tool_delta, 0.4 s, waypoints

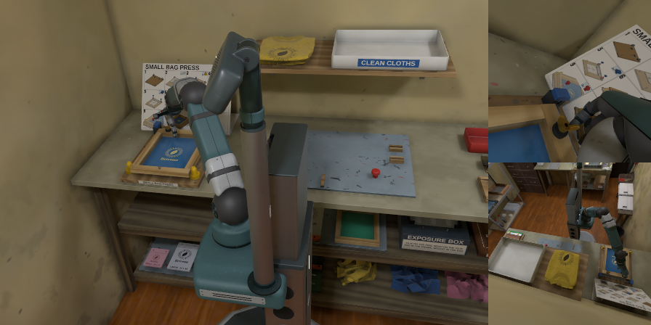R -376 928 1617, -2 100 6, -38 -7 92, 48, tips 15 5 123, 15 91 124, 6 44 75. Base. Camera 1004, -4 57 82, 100 7 0

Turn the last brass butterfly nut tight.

R498481499500500501498t500500500i500495501m500500501 B500500500
